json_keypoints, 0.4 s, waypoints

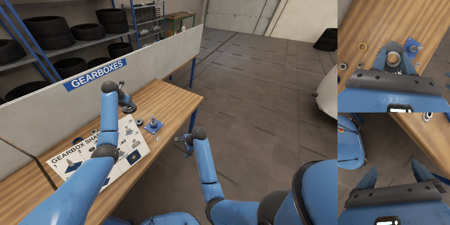R 490 -164 68, 20 26 -95, 97 8 23, 94. L 759 149 248, 42 -19 -89, -42 -91 0, 41. Base. Camera 112 -13 799, 69 -11 -71, -16 -99 0
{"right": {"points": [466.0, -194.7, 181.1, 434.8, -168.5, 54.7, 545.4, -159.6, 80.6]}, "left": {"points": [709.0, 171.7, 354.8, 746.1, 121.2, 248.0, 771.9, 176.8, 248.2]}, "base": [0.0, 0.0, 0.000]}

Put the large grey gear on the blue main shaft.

{"right": {"points": [464.9, -194.9, 181.6, 433.8, -168.6, 55.2, 544.5, -159.6, 81.2]}, "left": {"points": [715.3, 43.8, 313.9, 758.5, 8.1, 207.3, 768.9, 26.5, 207.4]}, "base": [-0.1, 0.1, 0.000]}
